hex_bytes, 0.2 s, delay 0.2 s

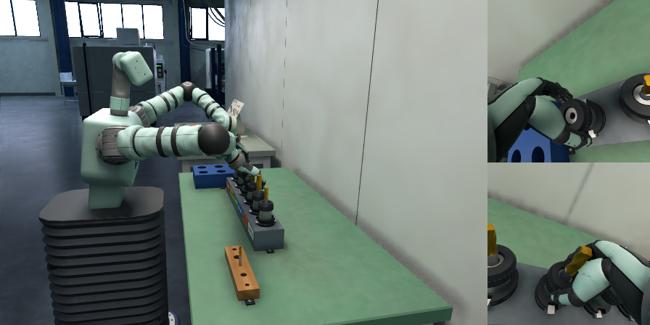R 38 437 1264, 7 95 32, 98 0 -20, 42, tips 11 11 104, 19 66 105, 4 66 105. L -18 435 1544, -20 97 -15, -77 -25 -58, 61, tips 12 -3 105, 20 -76 106, 6 -76 106. Camera 576, 0 26 97, 100 -1 0

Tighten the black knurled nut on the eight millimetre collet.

80B8037E78008008009EE7726BD84080F8A781A8018A782780C7F38037FF7EB8496638017F68008007FF800800817800
